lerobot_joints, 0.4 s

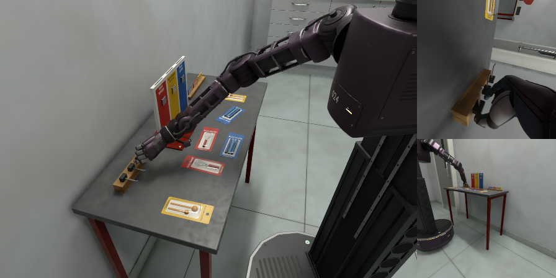R joints 48 40 -83 59 -88 -8 92, 638 -241 831, 78 -31 -55, 37 93 0, 20, tips 13 17 105, 13 62 106, 5 37 62, -8 34 56, -18 33 50. Torso joints 747. Base. Camera 454 470 1459, -6 -78 -62, -100 9 -1
{"j1.pos": 48.5, "j2.pos": 39.6, "j3.pos": -83.2, "j4.pos": 59.2, "j5.pos": -88.1, "j6.pos": -7.8, "j7.pos": 92.3, "grip.pos": 25, "thumb_x.pos": 12.8, "thumb_y.pos": 16.7, "thumb_z.pos": 104.6, "index_x.pos": 12.6, "index_y.pos": 61.6, "index_z.pos": 105.7, "middle_x.pos": 5.3, "middle_y.pos": 36.7, "middle_z.pos": 62.4, "ring_x.pos": -8.5, "ring_y.pos": 33.9, "ring_z.pos": 55.6, "little_x.pos": -17.9, "little_y.pos": 33.0, "little_z.pos": 50.3, "t1.pos": 746.9, "forward.pos": 0.0, "left.pos": 0.0, "turn_left.pos": 0.0}

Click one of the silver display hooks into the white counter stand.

{"j1.pos": 48.4, "j2.pos": 37.5, "j3.pos": -83.5, "j4.pos": 55.0, "j5.pos": -98.7, "j6.pos": -8.4, "j7.pos": 102.9, "grip.pos": 12, "thumb_x.pos": 12.8, "thumb_y.pos": 21.0, "thumb_z.pos": 104.6, "index_x.pos": 12.7, "index_y.pos": 52.1, "index_z.pos": 105.7, "middle_x.pos": 5.3, "middle_y.pos": 36.7, "middle_z.pos": 63.2, "ring_x.pos": -8.6, "ring_y.pos": 34.3, "ring_z.pos": 55.5, "little_x.pos": -17.2, "little_y.pos": 32.5, "little_z.pos": 50.4, "t1.pos": 747.5, "forward.pos": 0.0, "left.pos": 0.0, "turn_left.pos": 0.0}
